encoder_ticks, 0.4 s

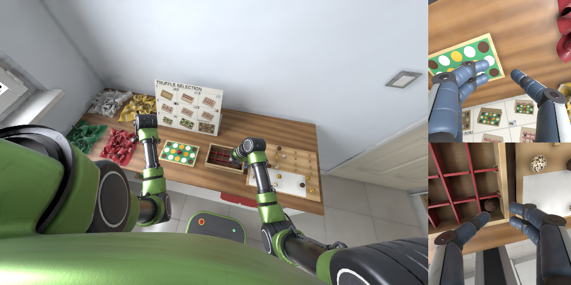R joints -21 3 97 26 -88 114, 454 -51 876, 0 -21 -98, -1 -98 21, 27, tips 0 -23 145, 12 22 146, -12 22 146. L joints 25 1 108 -26 -78 -140, 452 450 942, 0 0 -100, 39 92 0, 32, tips 0 25 145, 12 -24 146, -12 -24 147. Torso joints 720. Base. Camera 98 17 1709, 48 11 -87, 23 -97 0
1804,2077,3153,2342,1045,3343,27,0,-23,145,12,22,146,-12,22,146,2338,2059,3282,1756,1155,450,32,0,25,145,12,-24,146,-12,-24,147,720,0,0,2048

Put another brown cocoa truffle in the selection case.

1973,2025,3235,2358,977,3287,31,0,-24,145,12,24,146,-12,23,146,2338,2059,3281,1756,1155,450,32,0,25,145,12,-23,146,-12,-24,147,720,0,0,2048
